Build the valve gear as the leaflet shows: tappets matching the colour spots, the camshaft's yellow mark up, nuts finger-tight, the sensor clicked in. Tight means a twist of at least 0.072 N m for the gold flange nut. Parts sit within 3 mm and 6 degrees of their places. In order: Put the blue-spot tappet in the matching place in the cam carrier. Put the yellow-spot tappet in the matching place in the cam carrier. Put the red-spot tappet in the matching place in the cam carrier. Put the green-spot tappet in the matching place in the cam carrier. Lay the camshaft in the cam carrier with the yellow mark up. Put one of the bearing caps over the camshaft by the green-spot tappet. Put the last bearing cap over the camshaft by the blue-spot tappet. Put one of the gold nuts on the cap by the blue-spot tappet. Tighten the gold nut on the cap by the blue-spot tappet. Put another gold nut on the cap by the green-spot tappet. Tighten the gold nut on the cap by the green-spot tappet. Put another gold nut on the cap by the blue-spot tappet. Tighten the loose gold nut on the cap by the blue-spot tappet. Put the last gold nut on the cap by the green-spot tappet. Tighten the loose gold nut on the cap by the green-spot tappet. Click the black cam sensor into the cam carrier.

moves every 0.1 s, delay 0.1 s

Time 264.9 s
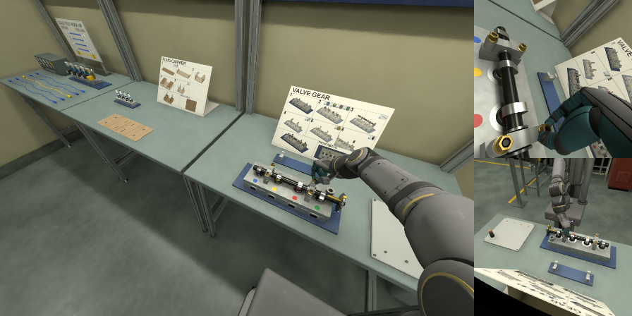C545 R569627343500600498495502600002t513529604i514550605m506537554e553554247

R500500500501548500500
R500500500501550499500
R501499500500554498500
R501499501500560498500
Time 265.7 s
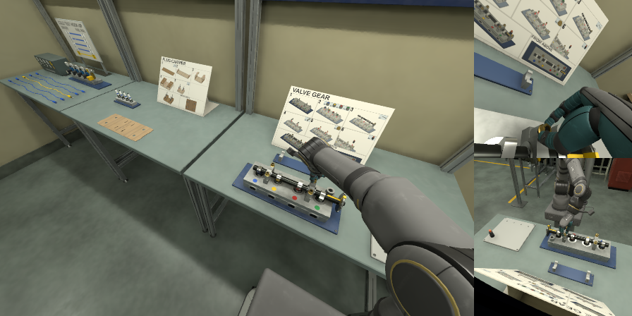C545 R569627343498600500593502538002t513529604i514550605m506538552e551556256

R500499500499553498500t502508498i500491497
R500499500499527498500t501503499i500497499
R501499500499500499500t501500500i500501500
R501499500499469500500t500499500i501502500
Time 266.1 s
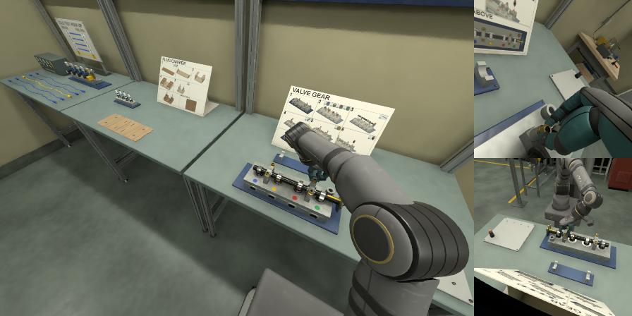C545 R569627343500600501597501476003t512528604i513550605m506538552e551563270

R501499500500447500500t500498500
R501499499500432500500t500498500i500502500
R501499499500427500500t500497500i500503500
R500500499500429500500
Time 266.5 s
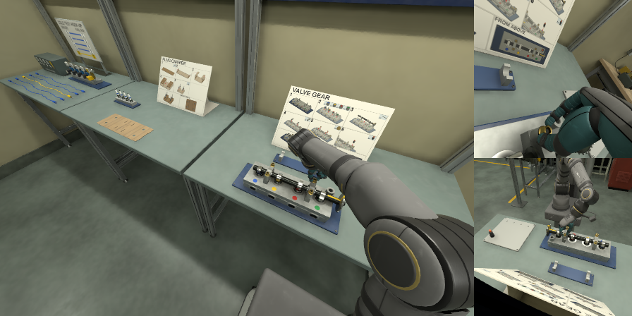C545 R569627343499600500599501511006t512526604i514552605m506538552e551558260

R500500499500434500500m500500501
R500500499501440500500i499502500m500499504
R502499500501446500500t500499500m500500505
R503498501501450500500m500500505
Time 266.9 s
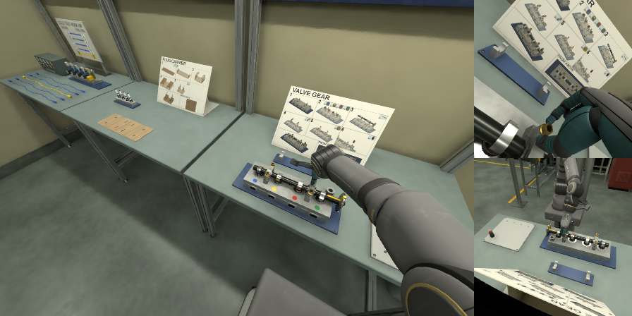C545 R568628343499600498557502582010t512524604i514555605m506538554e550553247

R503498501501451501500m500500505
R502498501501449501500m500500502
R501498502502446501500m500500502
R501499502502441501500m500500502
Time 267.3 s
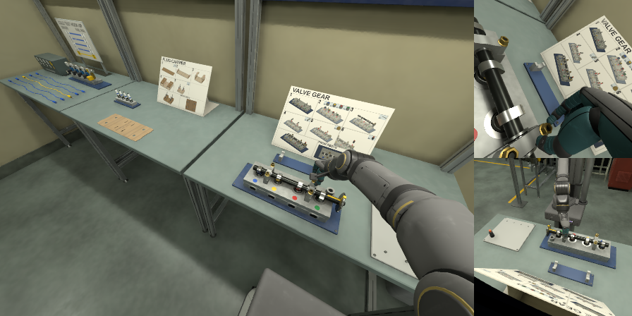C545 R569628342500600498512502599011t512523604i513556605m506537559e552553246

R500499502501434502500
R500499501501428502500
R501499501500425502500i499501500m500499501e547529543
R502499500500436501500t500504500i499496500
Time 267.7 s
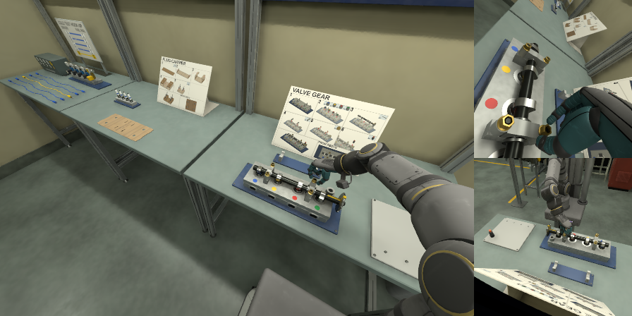C545 R569627343501600499441501581011t512523604i513556605m506537561e561557254

R503500499500455501500i500496500
R502500499500476501500t500504500i500495500
Rt500504500i500495500
Rt500504500i500501500
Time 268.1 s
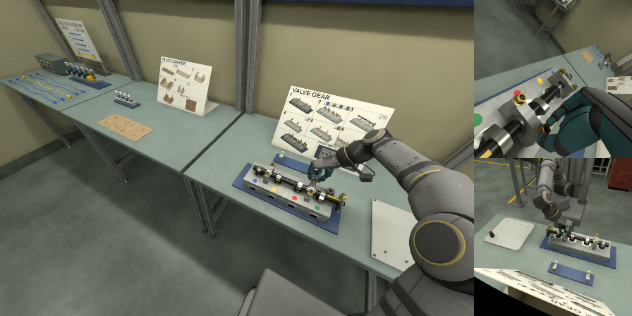C545 R569627343500600500406500534005t512527604i513553605m506536562e571565264

R501500500500499500500t500499500i500499500
Rt501504498i501494498
Rt501509497i502488496m500500497
R500500500500505500500i502490497
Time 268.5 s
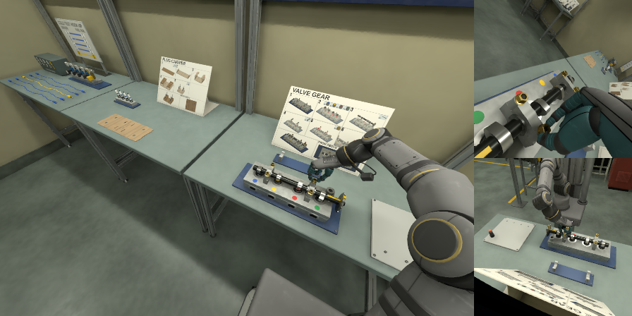C545 R569627343500600500405500532004t512527605i513552606m506536562e572565265

R500500500500525500500
R500500500500547500500i501491497m500500497
R500499499500565500500t501509497
R501500499500571500500m500500497
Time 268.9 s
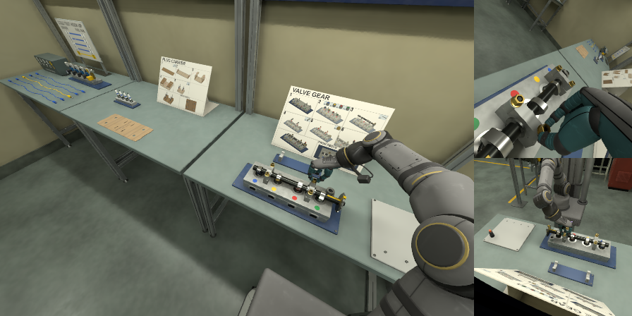C545 R569628343500600500410500543002t513528604i514550605m506536559e569562261

R501500499500570500500t502511497i502491497m500500497
R501500499500567500500t502513496i502489496
R501500499500561500500t502512496m500500498
R500500500500555500500m500501498
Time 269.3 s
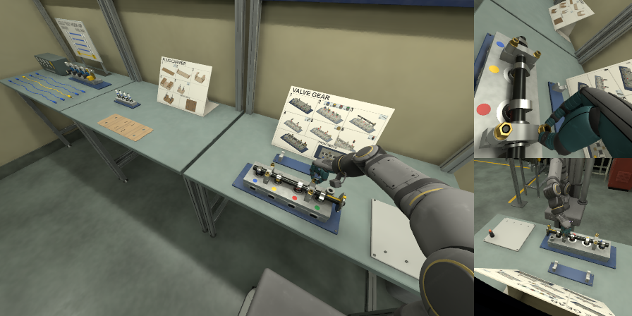C545 R569628343500600499473501596002t512529604i514550605m506536555e556555249

R500500500501550499500
R500500500501548499500
R500500500501549499500
R501499501500552499500
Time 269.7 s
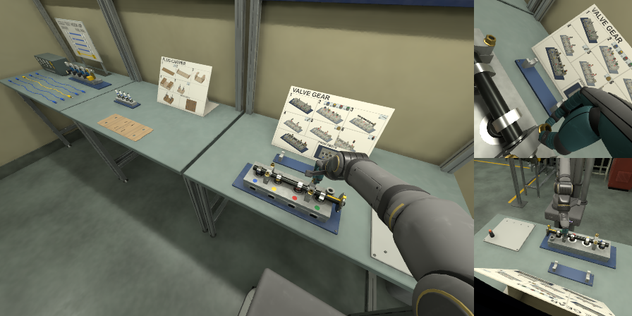C545 R569628343499600499531501595002t512530604i513551605m506537553e550553245

R501499501500558498500
R501499501500565498500
R502499501500571498500
R502499501500574498500
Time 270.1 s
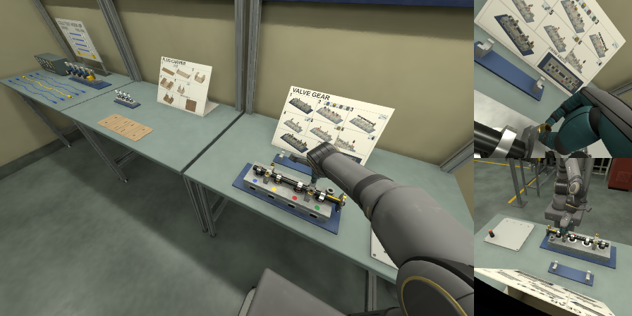C545 R569628343498600499580502560002t512530604i513551605m506537553e550554251

R501499501500568498500
R501499501499558498500t503510497i502490497
R501499500499535498500t502505499i501495499
R501499500499509499500t501500500i500501500
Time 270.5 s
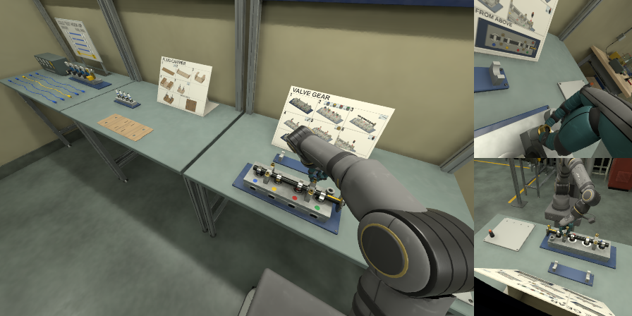C545 R569628343499600500599501489002t512529604i514550605m506537553e551561267

R501499500500478499500t500499500
R501500500500453500500t500499500i499502500
R501499500500436500500t501498500i500502500
R501500499500428500500t501498500i500503500
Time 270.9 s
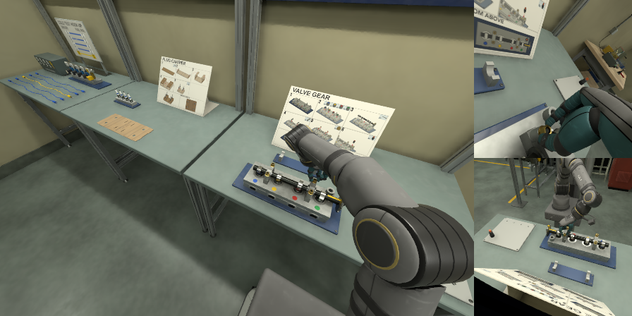C545 R569628343500600500600500496005t511527604i514551605m506537553e551560265

R501499499500429500500t501498500
R500500499500432500500t500499500
R500499499500437500500m500500501
R501499500501443500500t500499500i499501500m500499505
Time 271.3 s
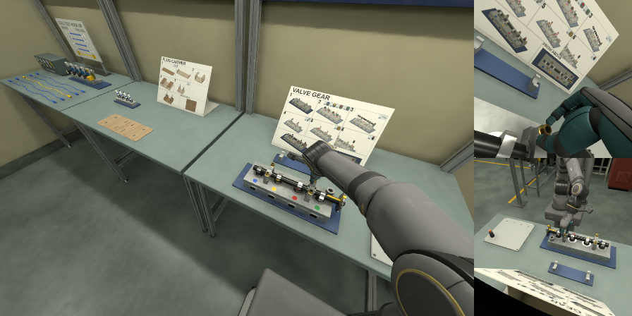C545 R569628343499600499580501560008t512525604i514554605m506537553e550554250

R502499500501449500500t500498500
R503499501502452501500
R502499502501450501500
R502498502501447501500m500500501
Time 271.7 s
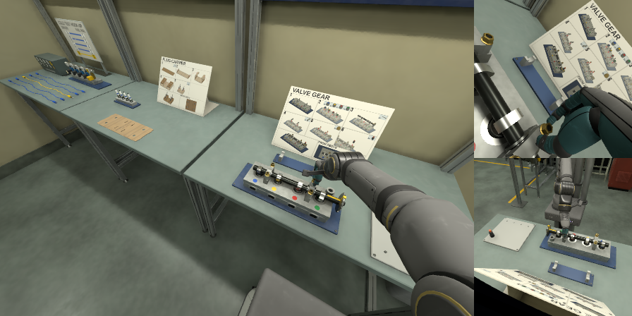C545 R569628342500600498523502597009t513524604i513555605m506536558e550553245

R501498502501442501500
R500498502502436502500
R500498502501430502500i500501500m500500502
R500498501501426502500e547527541
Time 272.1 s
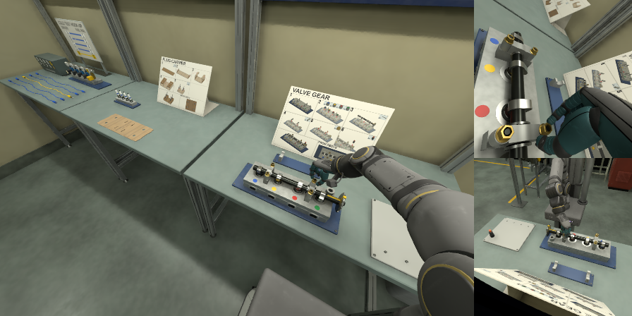C545 R569628343501600498471502596010t513523604i513555605m506536558e557555250

R501499500501432502500t500504500i500496500m499500504
R502500499500450502500
R502501499500470501500i500495500
R501501500500486501500t500503500i501495500
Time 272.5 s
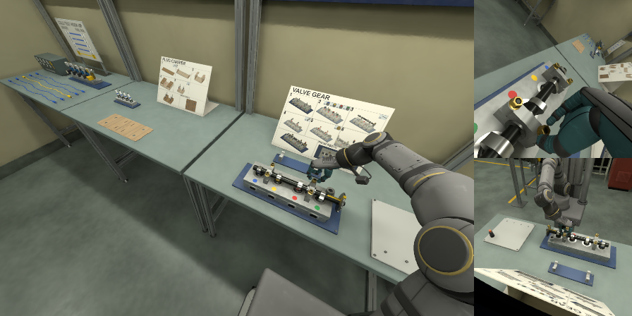C545 R569627343500600500410500543007t513525604i513553605m505536562e570563262

Rt500503500i500499500
Rt500501500i500497499
Rt501506498i501493497m500500498
Rt501511496i502487495m500500497
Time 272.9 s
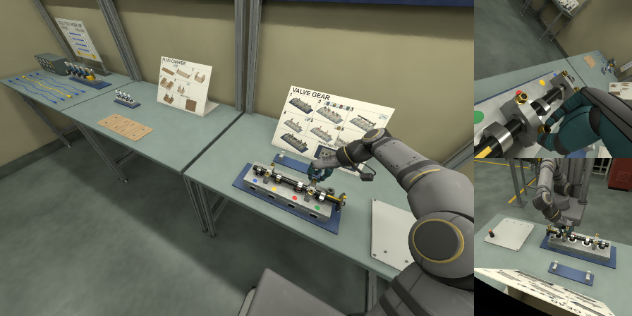C545 R569628343500600500405500532004t513527604i513552606m505536563e572565264

R501499499499501500500t501512496
R501499500499518500500i502488496m500500497
R500499500499541500500
R500499500500561499500m500500497
